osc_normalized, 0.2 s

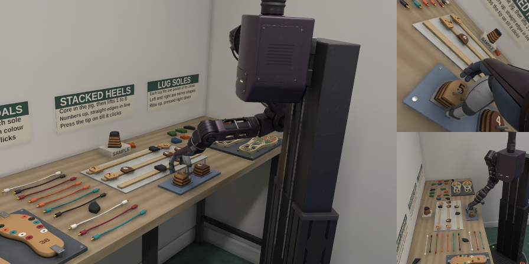R 253 -224 48, 0 0 -100, 73 -68 0, 63, tips 13 1 105, 20 77 105, 5 76 105, -9 34 50, -18 34 46. Base. Camera 363 1028 601, -12 -95 -30, -99 11 5

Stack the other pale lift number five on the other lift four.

[0.000, 0.000, 0.000, 0.000, 0.000, 0.000, -0.56, -0.006, 0.004, 0.001, 0.000, 0.000, 0.000, 0.000, 0.000, 0.000, 0.000, 0.010, -0.002, 0.000, -0.007, 0.004, 0.000, 0.000, 0.000]
